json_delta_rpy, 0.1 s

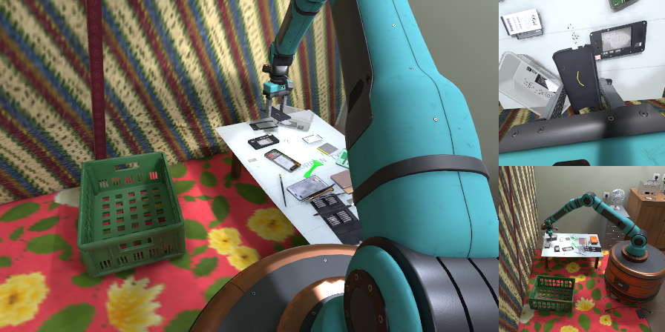R 905 -425 344, -7 -2 -100, -12 99 -1, 62. Camera 41 234 903, 66 -43 -62, -48 -87 10

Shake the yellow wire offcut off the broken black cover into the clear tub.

{"arm": {"position": {"x": -6.2, "y": -22.6, "z": 0.7}, "rotation": {"roll": 0.0, "pitch": 0.6, "yaw": 3.1}, "grip": 0.48}}
